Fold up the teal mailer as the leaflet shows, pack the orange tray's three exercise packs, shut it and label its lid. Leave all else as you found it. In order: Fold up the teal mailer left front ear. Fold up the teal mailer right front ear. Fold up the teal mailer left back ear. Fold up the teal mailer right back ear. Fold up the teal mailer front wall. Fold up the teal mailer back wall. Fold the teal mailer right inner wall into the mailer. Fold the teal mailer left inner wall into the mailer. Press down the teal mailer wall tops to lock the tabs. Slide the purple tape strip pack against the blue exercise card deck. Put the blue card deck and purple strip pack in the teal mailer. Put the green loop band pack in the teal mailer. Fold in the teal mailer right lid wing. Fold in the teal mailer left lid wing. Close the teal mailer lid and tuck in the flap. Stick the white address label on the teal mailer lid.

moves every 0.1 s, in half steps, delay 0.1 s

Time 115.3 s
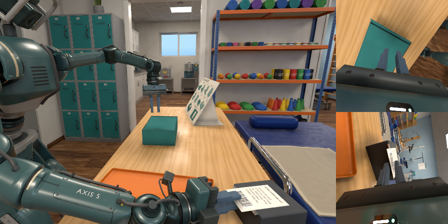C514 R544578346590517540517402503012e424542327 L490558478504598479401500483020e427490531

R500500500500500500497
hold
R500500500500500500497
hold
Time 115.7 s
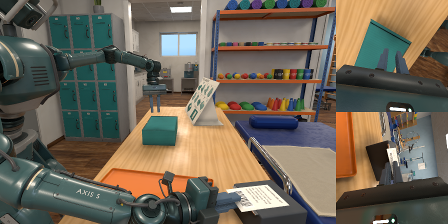C514 R544578346590517540517402503003e424542327 L490558478504598479401500483020e427490531

hold
hold
R496494497 L515500535500506500500
R494478497 L527500569500512500500
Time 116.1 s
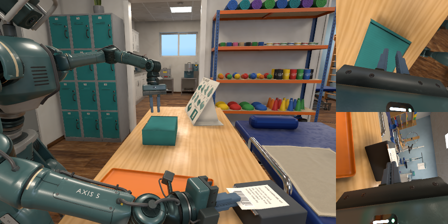C514 R544577346590516540516401503001e424542327 L490558478504598479401500483020e427490531

R488454498 L534502591500514500500
R481434505 L535500593500516500500
R475444528 L536500591500516500500e505512497
R471464556 L536500589502516500500
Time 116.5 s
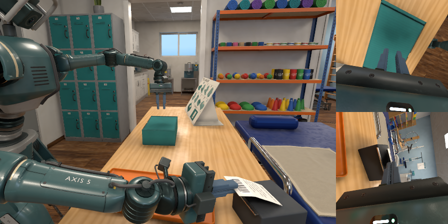C514 R541567346590517540517401503000e420537321 L497558497501598479400500494020e426494533

R470482574 L533500582502514498500
R471492578 L529500574502514498500
R470498582 L523500558502516498500
R468500584 L517500543500514500500
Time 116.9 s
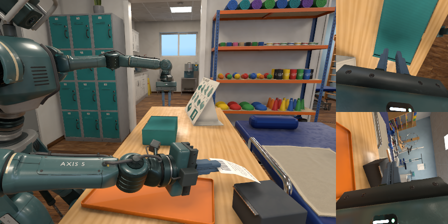C514 R534563361590517540517402503000e415537317 L503559513499598479400500505020e429497530

R468500586 L510500524500508500500
R468500584500502500500
R468500586500504500500
R468500586500504500500
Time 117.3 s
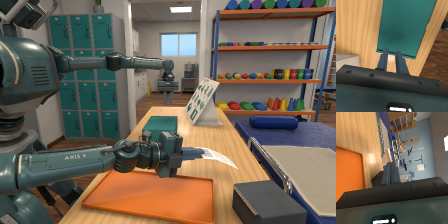C514 R528563379590517539517402503000e413544320 L504559518498598479400500510020e431500526

R467500588500504500500
R467500588500504500500
R467502588500504500500
R467500588
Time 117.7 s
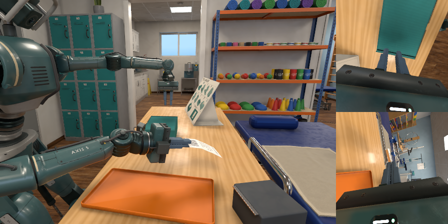C514 R521563397592517536517402502000e413553328 L504559518498598479400500510020e431500526

R467500588500504500500
R467500588500504500500
R467502588500504500500
R468500586502504500500
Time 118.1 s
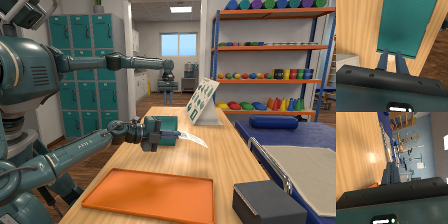C514 R514563416593517534517402502000e413562340 L504559518498598479400500510020e431500526

R468502584502504500500
R470500582500504500500
R470502582498504500500
R471500580500504500500
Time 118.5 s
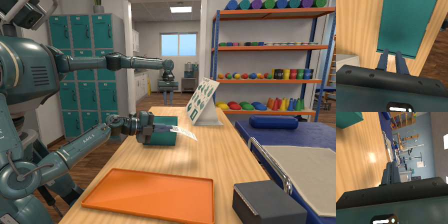C514 R507563433594517531517402501000e413569355 L504559518498598479400500510020e431499526

R469500578500504500500
R469500576500504500500
R471502576500504500500
R474502575500504500500
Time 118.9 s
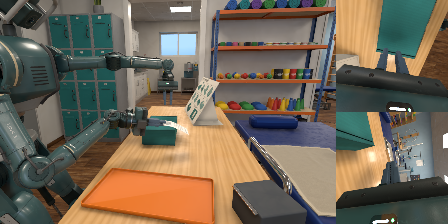C514 R501563450595517528517401500000e411574371 L504559518498598479400500510020e431499526

R474500571500504500500
R475500567500504500500
R475500565500504500500
R476500563500504500500
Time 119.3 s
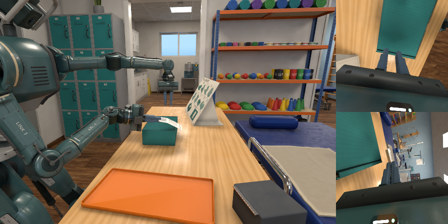C514 R495563464595516525517401500000e409575385 L504559518498598479400500510020e431499526

R476500559500504500500e500490551
R479500555e518484539
R481498552500504500500e527480533
R482500548e527478533
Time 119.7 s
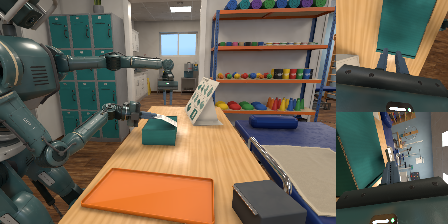C514 R490563477596516522517401499000e410573396 L504559518498598479400500510020e431499526

R483500544500504502500e525478532
R485500540500504502500e523478530
R486500536500504500500e511482532
R489500533500504500500
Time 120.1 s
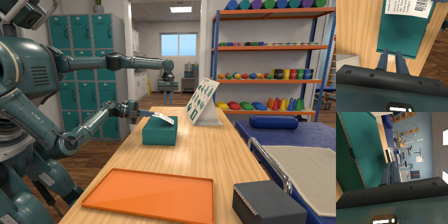C514 R487563486597517519517401499000e415568403 L504559518498598479400500510020e431500526

R490500527500504500500
R490498523
R494500513502502500500
hold
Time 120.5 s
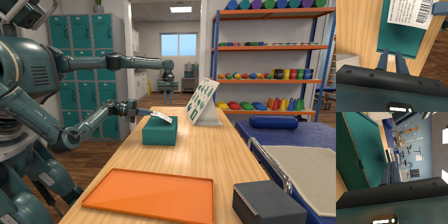C514 R485563491597516517517401498000e414565409 L504559518498598479400500510020e431499526

R500500500500500500500
hold
R500502500 L499502494
R500512500 L496506461
R498524500e509498493 L492512424
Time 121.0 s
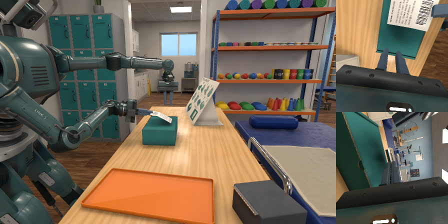C514 R485563491597516517517401498000e414565410 L504559517498598479400500510020e431499526

R496532499e516496490 L488518401500502500500
R498532498e511498492 L488524401e506496487
R496532499 L489542417e511510482
R496528499500498500500 L492556440e511520482
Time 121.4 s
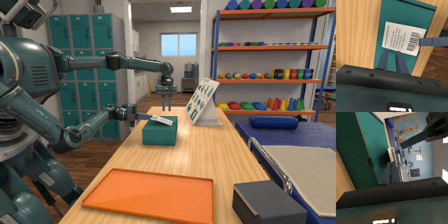C514 R484570491597516516517401498000e416565408 L502563497498598480401500511020e431499526

R496522501 L496560463
R498518500 L499550482
L499540494
R500502500500500500513 L500526500
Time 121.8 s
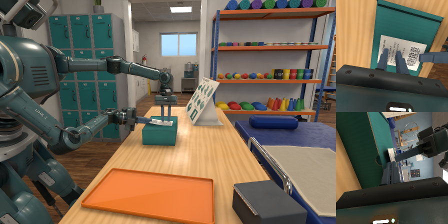C514 R484574491597516517517401498000e415566408 L502575490498598479401500510020e433504522

R500494500
R496488499 L500512502
R472492495500500502500e497508491
R447492491e499510482 L500506502
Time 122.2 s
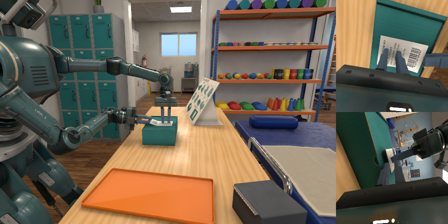C514 R483572491597516517517401498013e415566408 L502576490498598479401500510020e433505522

R432490483e494514475 L491496503
R432490473500498500500e496516465 L479484503
R440492456502486498500e503522430 L450482506
R449494441504474499512e509522394 L430490509
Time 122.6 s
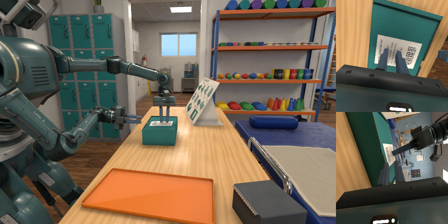C514 R469570487597517519518402498013e414569402 L499574490498598479401500510020e432504525

R458498432506468499500 L446506507
R463498431506466499522 L477516502
R468500436506464499500 L496518499
R471498445507464497516 L500514500
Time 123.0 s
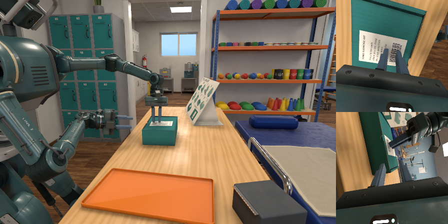C514 R460570472590515542518402498038e416572379 L490576491498598480401500510020e426501534

R477498458507466497500 L500510500
R483498469506468499500
R490500484504480501500
L500508502500500502500
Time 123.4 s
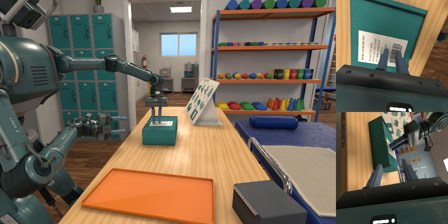C514 R455570464577512562517402498050e418567356 L490576491499598480401501510020e426502534

hold
hold
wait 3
R504502503
hold
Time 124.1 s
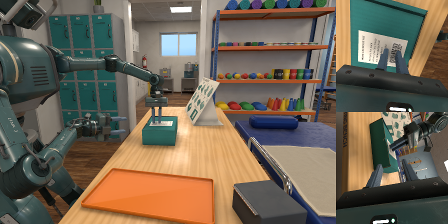C514 R455570464577512563517402498050e419566354 L490576491498598479401500510020e426502534

R502500500
hold
hold
L499474504e498478502
Re508496499 L500442510500500502504
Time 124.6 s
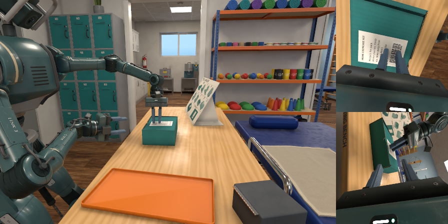C514 R455570464577512563517402498050e419566354 L490576491498598479401500510020e426502534

L505426531500500500500
L505440558500500500508
L507458580
L508470590500500500505
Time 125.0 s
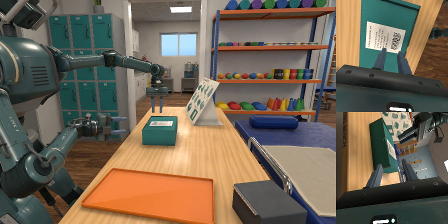C514 R455570464577512563517402498050e420566354 L490563500498598479401500510029e424495537

L508476590
L508478588500500500505e488494514
L507482584
L507482580502500500506
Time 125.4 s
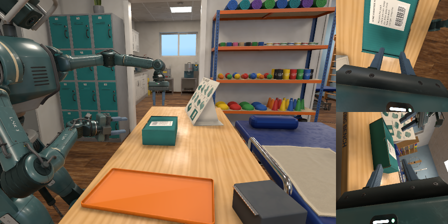C514 R455570464577512563517402498050e420566354 L492558519498598479401500510039e420495542

L505484570
L506486560502500500505
L504488547
L504490537
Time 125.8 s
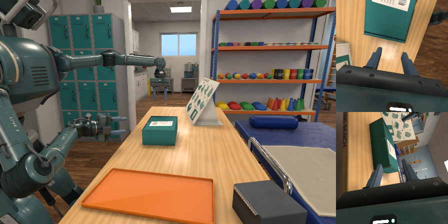C514 R455570464577512563517402498050e420566354 L493555533498598479401500510050e419495542

L501496520
hold
hold
hold
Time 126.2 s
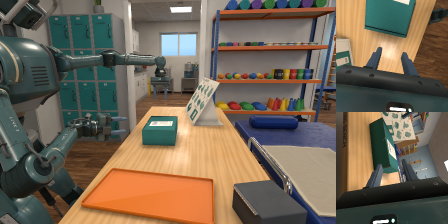C514 R455570464577512563518402498050e420566354 L493554536498598479401500511050e420495542

hold
hold
hold
hold
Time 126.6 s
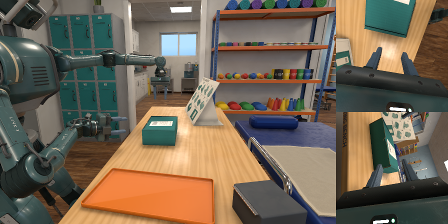C514 R455570464577512563517402498050e420566355 L493554536498598480401500510050e420495542

hold
hold
hold
hold
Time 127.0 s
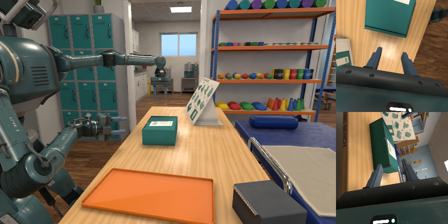C514 R455570464577512563517402498050e420566355 L493554536498598480401500510050e420495542

done
